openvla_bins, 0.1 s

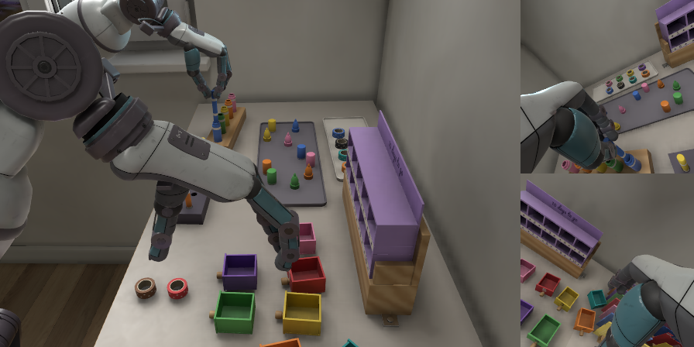R -46 85 469, 4 84 55, 100 -2 -4, 119, tips 21 -14 152, 30 130 154, 6 130 155. L -119 -207 1015, 9 83 56, -97 19 -12, 1, tips 22 -46 153, 34 -67 155, 9 -68 155. Base. Camera 554, -4 -84 -55

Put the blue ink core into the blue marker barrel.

128 128 128 128 128 128 255 128 128 128 128 128 128 128 128 128 128 129 129 128 128 128 0 128 128 128 128 128 128 128 128 128 128 128 128
